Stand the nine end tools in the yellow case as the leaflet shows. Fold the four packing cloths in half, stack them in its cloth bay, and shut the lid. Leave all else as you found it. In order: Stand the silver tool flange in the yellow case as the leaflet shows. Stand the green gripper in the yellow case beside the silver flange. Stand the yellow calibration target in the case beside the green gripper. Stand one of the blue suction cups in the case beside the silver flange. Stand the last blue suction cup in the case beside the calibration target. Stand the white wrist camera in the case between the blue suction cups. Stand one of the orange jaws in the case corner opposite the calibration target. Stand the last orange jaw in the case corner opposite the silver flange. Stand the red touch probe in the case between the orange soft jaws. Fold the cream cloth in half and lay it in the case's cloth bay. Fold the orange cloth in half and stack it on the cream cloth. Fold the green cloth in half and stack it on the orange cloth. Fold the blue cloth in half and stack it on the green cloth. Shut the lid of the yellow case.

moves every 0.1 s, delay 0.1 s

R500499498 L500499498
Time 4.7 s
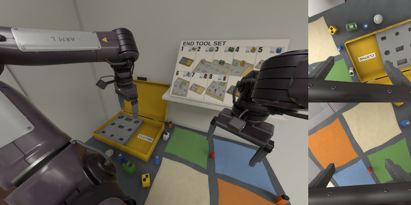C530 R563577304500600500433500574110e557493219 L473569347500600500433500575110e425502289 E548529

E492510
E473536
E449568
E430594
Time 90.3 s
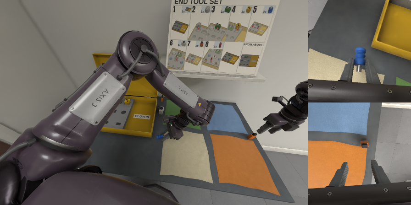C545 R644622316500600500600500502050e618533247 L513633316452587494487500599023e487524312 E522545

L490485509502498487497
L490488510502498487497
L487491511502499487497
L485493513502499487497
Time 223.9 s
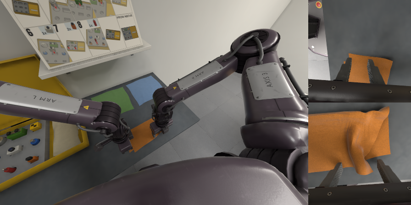C552 R512648307500600500586500552076e571536321 L468641287500600500451500587034e409528279 E485552

hold
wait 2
R500499499500500500494
hold
hold
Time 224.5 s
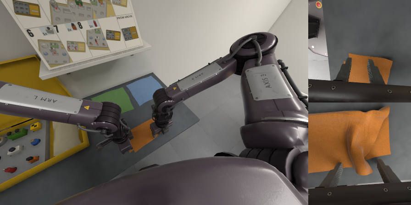C552 R512648307500600500586500552076e572538321 L468642287500600500451500587034e409528279 E485552

hold
hold
hold
R500500499500500500494
hold
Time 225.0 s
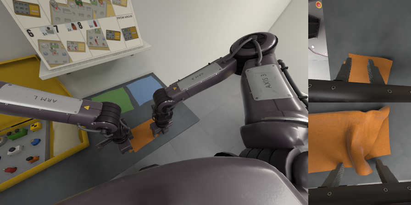C552 R512648307500600500586500552070e572538321 L468642287500600500451500587034e409528279 E485552

hold
hold
R500499499500500500492
hold
hold
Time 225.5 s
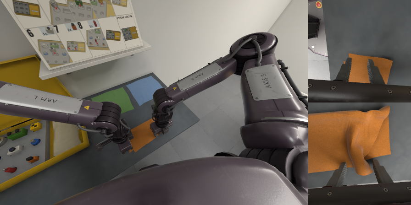C552 R512648307500600500586500552057e572538321 L468642287500600500451500587034e409528279 E485552

hold
R500500499501500500493
hold
R500499499500500500500
hold
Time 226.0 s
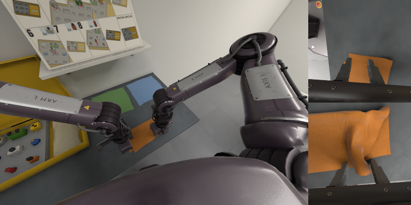C552 R512648307500600500586500552049e572538321 L468642287500600500451500587034e409528279 E485552

R500499499500500500493
hold
R500500499
hold
R500499499500500500493
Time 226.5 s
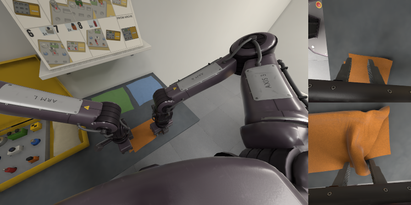C552 R512648307500600500586500552042e572538321 L468642287500600500451500587034e409528279 E485552

R500499499
hold
hold
R500500499500500500493
hold
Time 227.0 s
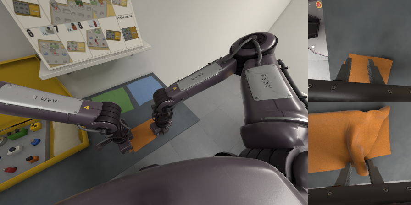C552 R512648307500600500586500552035e572538321 L468642287500600500451500587034e409528279 E485552

hold
hold
R500499499500500500493
hold
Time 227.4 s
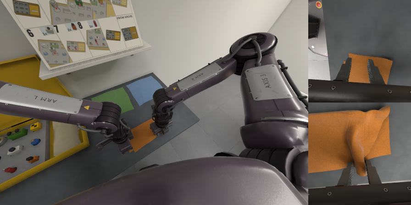C552 R512648307500600500586500552021e572538321 L468642287500600500451500587034e409528279 E485552

R500499500
hold
R500499499500500500492
hold
hold
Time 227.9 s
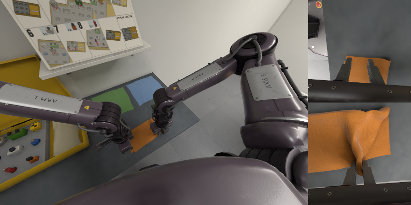C552 R512648307500600500586500552013e572538321 L468642287500600500451500587034e409528279 E485552

hold
R500500499501500500494
R500500499501500500494
R500500499500500500500
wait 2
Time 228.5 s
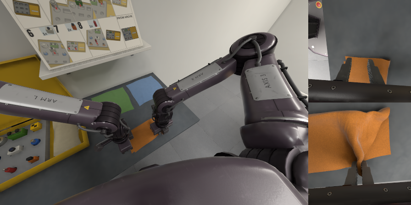C552 R512648307500600500586500552009e572538321 L468642287500600500451500587034e409528279 E485552

hold
R500499499
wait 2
R499499498
R498499497
R497499496
R495499494
R494499493
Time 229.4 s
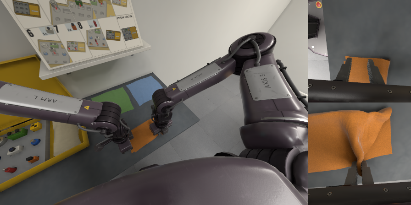C552 R511648307500600500586500552009e571538321 L468642287500600500451500587034e409528279 E485552

R494499493
R494499493
R494499493
R495499493
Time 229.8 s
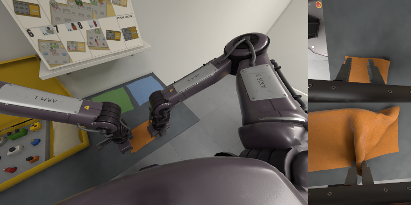C552 R508648304500600500586500552009e568539322 L468642287500600500451500587034e409528279 E485552

R496500494
R497500496
R498499498
R499499498
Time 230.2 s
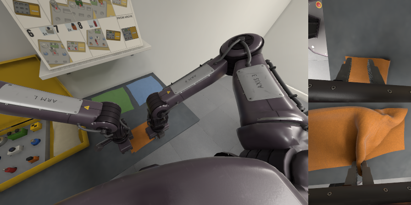C552 R507648302500600500586500552009e565539322 L468642287500600500451500587034e409528280 E485552

hold
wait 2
L501500499
L502502498
L503504497500499500500
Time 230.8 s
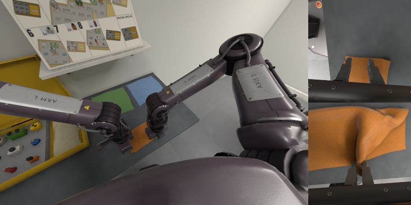C552 R506648301500600500586500552009e565539323 L468642287500600500451500587034e409529280 E485552

L503506496500498500500
L503507496
L503508496500499501500e508504506
L503509498
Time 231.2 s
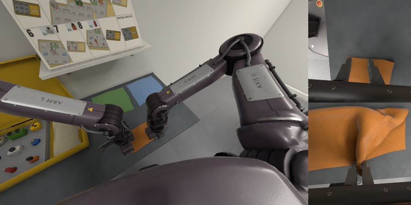C552 R506648301500600500586500552009e565539322 L469644286500600500449500586034e410531281 E485552

L502510499
L500509499
L500506499
L500504499
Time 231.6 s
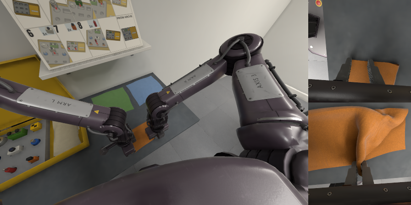C552 R506648301500600500586500552009e565539322 L470649286499600500449500586034e413533283 E485552

L500503499
hold
hold
hold
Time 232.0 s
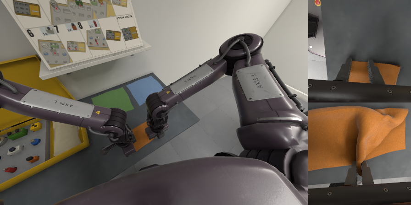C552 R506648302500600500586500552009e565539323 L470650286499600500449499586034e413534284 E485552

hold
L500501499500499500494
hold
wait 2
L500501498499500499495
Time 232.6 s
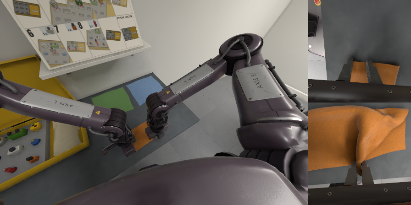C552 R506648302500600500586500552009e565539323 L470650286499600500448499585028e413534284 E485552

hold
hold
hold
L500501498500501500495
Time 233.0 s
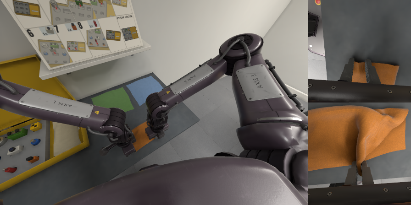C552 R506648301500600500586500552009e565539323 L470650286500600500448500585024e412534283 E485552

hold
hold
hold
L500501498499500500494
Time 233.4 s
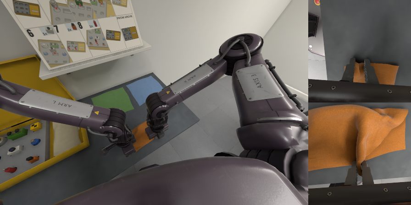C552 R506648301500600500586500552009e565539323 L470650286500600500449500586019e412534283 E485552

hold
hold
hold
L500501499500500501496
hold
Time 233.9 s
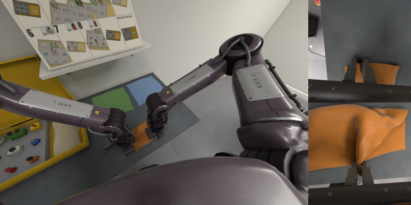C552 R506648301500600500586500552009e565539323 L470650286500600500449500586013e412534283 E485552

L500501499500500500500
hold
L500501499500500500495
L500501499500500500495
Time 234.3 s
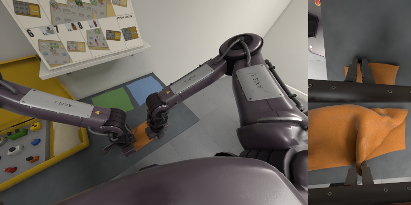C552 R506648302500600500586500552009e565539323 L470650286500600500449500586009e413534284 E485552

hold
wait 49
R501497501 L500498499
R502493503 L499494500
R503489505 L498489501
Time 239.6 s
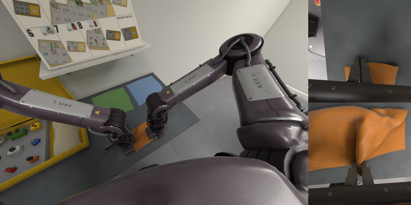C552 R506648302500600500586500552009e565539323 L470650286500600500449500586003e412534283 E485552

R503486507 L498485502
R503483509 L497483503
R503482510 L496481505e494485491
R502481511 L495480506e494484490
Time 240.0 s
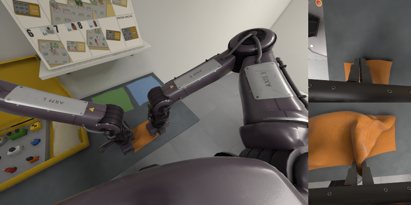C552 R508642305500600500586500552009e569535321 L469644287500600500449500586003e410530281 E485552

R500480511 L495481507e492486490
R496480511 L494482508
R494481511 L494483510
R494482512 L493483511
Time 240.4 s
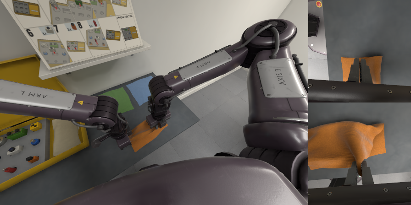C552 R507633310500600500586500552009e573530319 L467635290500600500449500586003e407524276 E485552

R493482512e497489497 L493484511
R493483512e495489497 L493485511
R493483512 L493485512
R492483513 L492485513
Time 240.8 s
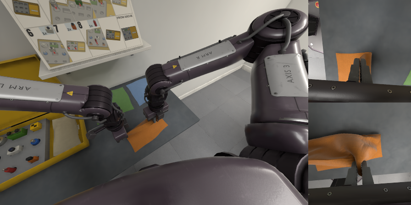C552 R505625316500600500586500552009e572525318 L464628296500600500449500586003e405520272 E485552

R492483513 L492485512
R492483513 L493485512
R492483513500500500500 L493485511
R493484513 L493484511e500491494
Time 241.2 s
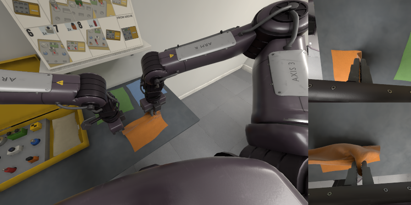C552 R501618322500600500586500552009e570522317 L460622301500600500449500586003e403517269 E485552

R493483513 L493484511
R492483512 L493484511
R492483512e489486495 L493484511
R493483512e487482492 L493483511
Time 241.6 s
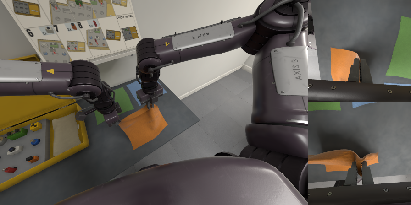C552 R497611328500600500586500552009e567519316 L457615307500600500449500586003e403514266 E485552

R493482512e488486494 L493483510
R493482512 L494483511
R493483512 L494484511
R492484512 L493484511
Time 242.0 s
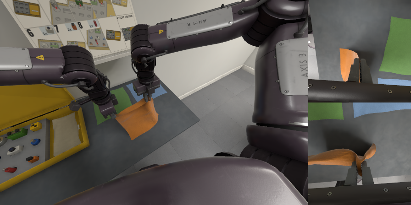C552 R494603334500600500586500551009e563513313 L454608312500600500449500586003e403511264 E485552

R492483512 L493484511
R492482512e485489493 L493484510
R493482512e483486491 L494484510
R493483512e483489492 L494483511
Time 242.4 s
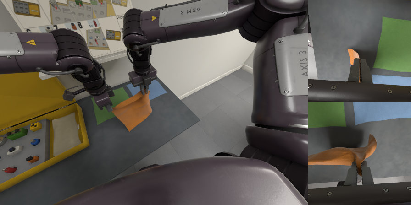C552 R490596340500600500586500552009e558509311 L451601317500600500449500586003e404509262 E485552

R494484512 L494484510
R494486510 L495487508
R495488508 L496488507
R497491505 L497491505
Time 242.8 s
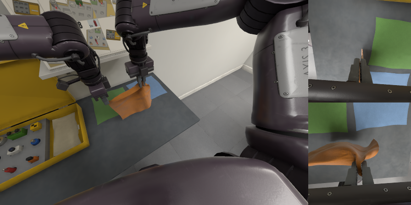C552 R487589345500600500586500552009e553505308 L448594322500600500449500586003e406506262 E485552

R499494503 L498495502
L500498500
hold
hold
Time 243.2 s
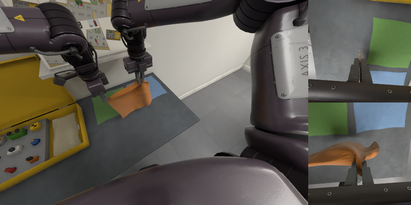C552 R486586347500600500586500551009e550504307 L447592324500600500449500586003e407505262 E485552

L501499499
hold
hold
hold
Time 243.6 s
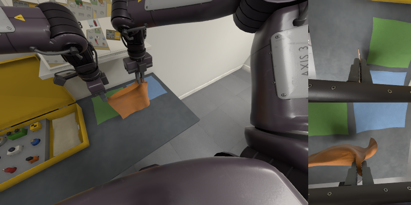C552 R486586347500600500586500552009e550504307 L447592324500600500449500586003e407505262 E485552

hold
hold
hold
hold
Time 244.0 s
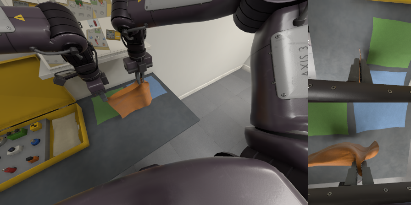C552 R486586347500600500586500552009e550504307 L447592324500600500449500586003e407505262 E485552

hold
hold
hold
hold
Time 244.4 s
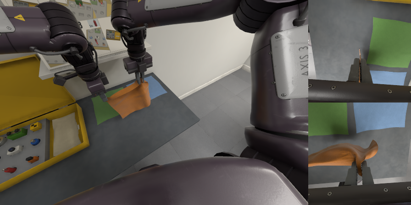C552 R486586347500600500586500552009e550504307 L447592324500600500449500586003e407505262 E485552

hold
hold
hold
hold
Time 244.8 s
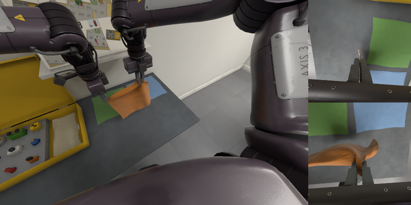C552 R486586347500600500586500552009e550504307 L447592324500600500449500586003e407505262 E485552

hold
hold
hold
hold
